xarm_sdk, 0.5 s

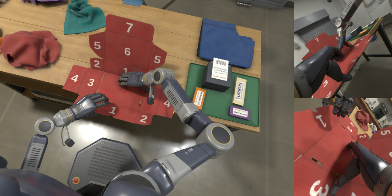R 489 -106 778, 10 3 -99, 0 100 3, 96, tips 20 -37 106, 20 125 110, 4 126 109, -12 128 107, -30 122 87. L 339 12 831, 41 -38 -83, -61 56 -56, 67, tips 18 -2 124, 21 -84 125, 4 -84 125, -12 -85 122, -27 -87 109. Base. Camera 165 -202 1610, 33 3 -95, 23 -97 5
right.set_servo_cartesian([489.4, -105.5, 778.0, 178.5, 5.6, -180.0])
right.set_gripper_position(850)
right.move_thumb(20.2, -36.7, 106.3)
right.move_index(20.2, 125.3, 110.0)
right.move_middle(3.5, 126.3, 109.4)
right.move_ring(-12.1, 127.7, 106.8)
right.move_little(-29.6, 121.8, 87.4)
left.set_servo_cartesian([338.8, 12.3, 831.1, -145.7, 0.0, -132.5])
left.set_gripper_position(595)
left.move_thumb(17.7, -2.0, 124.2)
left.move_index(20.9, -84.4, 125.4)
left.move_middle(4.4, -84.1, 124.9)
left.move_ring(-12.4, -84.9, 121.7)
left.move_little(-27.3, -87.1, 109.0)
base.move(0.0, 0.0, 0.0)

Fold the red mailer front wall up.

right.set_servo_cartesian([489.7, -107.9, 760.4, 178.9, 5.2, -179.1])
right.move_thumb(15.7, -20.7, 117.1)
right.move_index(20.2, 118.6, 114.0)
right.move_middle(3.8, 122.4, 112.4)
right.move_ring(-12.1, 127.5, 106.9)
right.move_little(-29.6, 122.8, 86.1)
left.set_servo_cartesian([428.6, 21.3, 861.3, -155.4, -0.1, -121.7])
left.set_gripper_position(399)
left.move_thumb(12.8, -14.4, 124.1)
left.move_index(20.9, -84.6, 125.4)
left.move_middle(4.4, -84.2, 124.9)
left.move_ring(-12.7, -84.8, 121.6)
left.move_little(-27.2, -87.1, 109.0)
base.move(0.0, -0.1, 0.0)
